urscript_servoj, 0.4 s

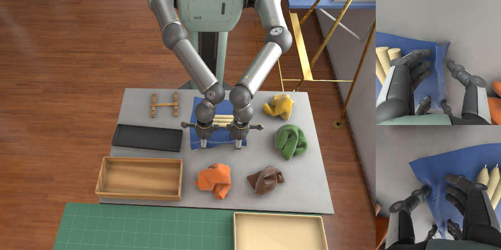R joints 99 -13 -133 36 -71 44 -36, 657 -13 800, -7 0 -100, -100 3 7, 30, tips 0 -27 145, 23 21 146, 0 21 146, -23 21 146. L joints 97 8 -111 50 -81 20 -49, 657 131 799, -6 1 -100, 100 -1 -6, 29, tips 0 26 145, 23 -21 147, 0 -21 146, -23 -21 147. Torso joints 608. Base. Camera 1269 -16 1870, -54 -6 -84, -5 100 -4
servoj([1.7289, -0.2285, -2.3222, 0.6304, -1.2351, 0.7695, -0.6367]) # right
rq_move(194) # right
set_thumb([0.000, -0.027, 0.145]) # right
set_index([0.023, 0.021, 0.146]) # right
set_middle([0.000, 0.021, 0.146]) # right
set_ring([-0.023, 0.021, 0.146]) # right
servoj([1.6879, 0.1441, -1.9428, 0.8702, -1.4197, 0.3432, -0.8634]) # left
rq_move(196) # left
set_thumb([0.000, 0.026, 0.145]) # left
set_index([0.023, -0.021, 0.147]) # left
set_middle([0.000, -0.021, 0.146]) # left
set_ring([-0.023, -0.021, 0.147]) # left
set_torso([0.608])
set_base([0.000, 0.000, 0.0000])

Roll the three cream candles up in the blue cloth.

servoj([1.7158, -0.2638, -2.3847, 0.5744, -1.2182, 0.8324, -0.6435]) # right
rq_move(159) # right
set_thumb([0.000, -0.038, 0.145]) # right
set_index([0.023, 0.029, 0.146]) # right
set_middle([0.000, 0.029, 0.146]) # right
set_ring([-0.023, 0.029, 0.146]) # right
servoj([1.6836, 0.1135, -1.9612, 0.8147, -1.4200, 0.3662, -0.8927]) # left
rq_move(159) # left
set_thumb([0.000, 0.038, 0.145]) # left
set_index([0.023, -0.028, 0.147]) # left
set_middle([0.000, -0.029, 0.146]) # left
set_ring([-0.023, -0.029, 0.147]) # left
